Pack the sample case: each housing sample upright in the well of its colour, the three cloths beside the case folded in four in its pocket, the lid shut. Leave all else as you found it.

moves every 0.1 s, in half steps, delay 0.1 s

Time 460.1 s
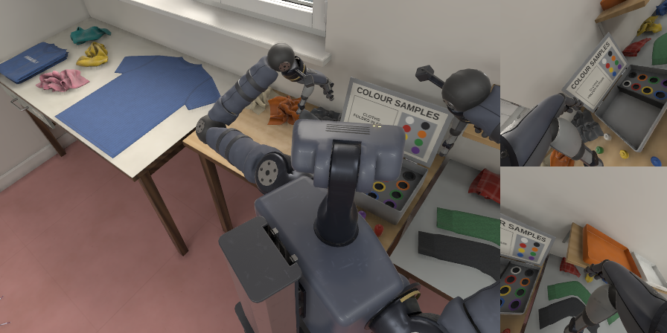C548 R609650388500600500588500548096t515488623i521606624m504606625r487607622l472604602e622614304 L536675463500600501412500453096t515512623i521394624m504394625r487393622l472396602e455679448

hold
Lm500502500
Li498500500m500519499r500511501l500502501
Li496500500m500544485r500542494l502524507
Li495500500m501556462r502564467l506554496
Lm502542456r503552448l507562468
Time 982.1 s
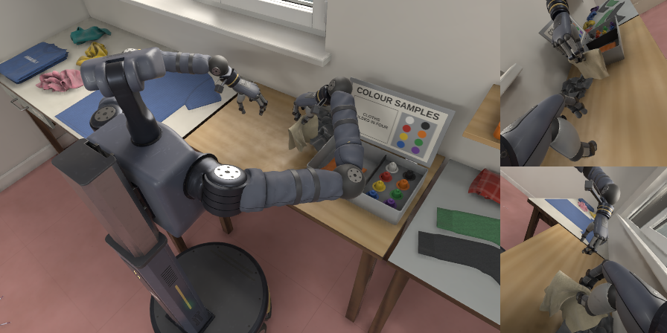C548 R529712486490599508425487565000t516542623i523556625m506556624r489543556l478542551e549687394 L483719515499600500401499516055t515487625i523417626m506418625r490460565l479461559e381661529

R511502491 L513504498e511500500
R504502496 Le503502500
hold
hold
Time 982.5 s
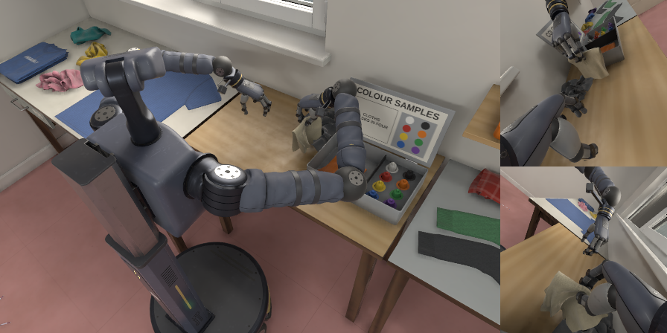C548 R532713485490599508425487564000t516542623i523556625m506556624r489543556l478542551e549687392 L486720514500600500402500518060t515491625i523416625m506416625r490460566l478461560e384661529

hold
hold
hold
R500500500501500501500
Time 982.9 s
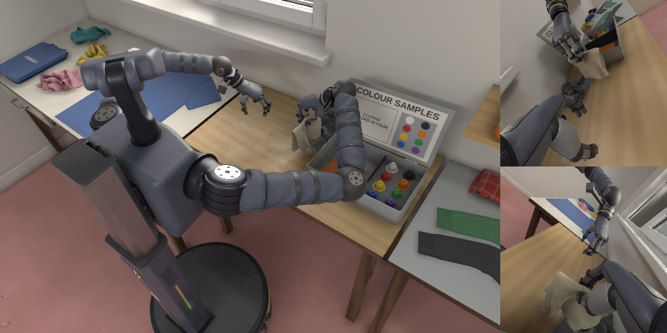C548 R532713485490599508425487565000t516542623i523556625m506556624r489543556l478542551e549688392 L486720514500600500402500518060t515491625i523416625m506416625r490460566l478461560e384661529

hold
L501500499
hold
hold
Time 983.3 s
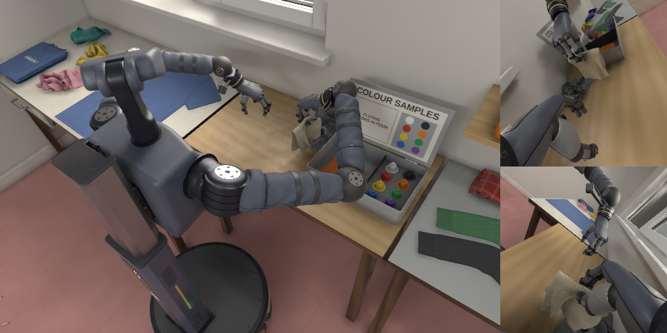C548 R532713485489599509425486564000t516542623i523556625m506556624r489543556l478542551e549688392 L486720514500600501402500518060t515491625i523416625m506416625r490460566l478461560e384661529

hold
hold
hold
hold
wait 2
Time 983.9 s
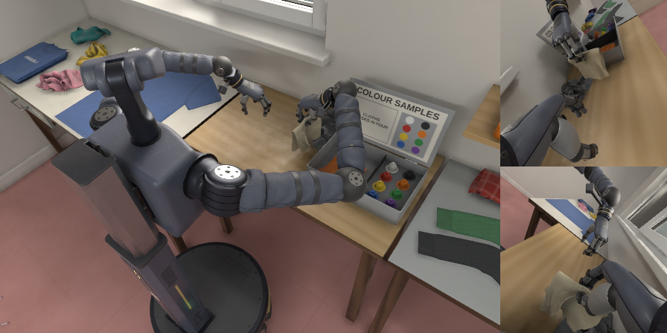C548 R532713485489599509425486564000t516542623i523556625m506556624r489543556l478542551e549688392 L486720514500600500402500518060t515491625i523416625m506416625r490460566l478461560e384661529

R501502499
R503504497
R506508494501500501500
R508512491503500503500
R511514489503500503500
